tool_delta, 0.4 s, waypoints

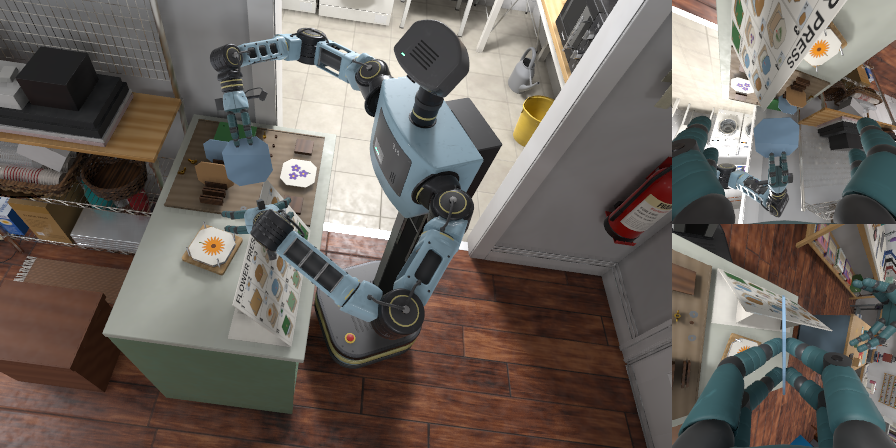R -174 925 888, 22 71 -66, 9 -69 -72, 0, tips 19 -6 131, 19 7 131, -19 6 131, -19 -7 131. L -109 925 640, -23 71 67, -95 0 -32, 112, tips 19 80 123, 19 -79 123, -19 -80 123, -19 79 123. Base. Camera 2142, 8 83 56, 100 -9 0

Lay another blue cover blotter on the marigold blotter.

R502583578499500489500t500513494i500480489m500480489r500519490 L500500500i500500500r500500500 B500500500
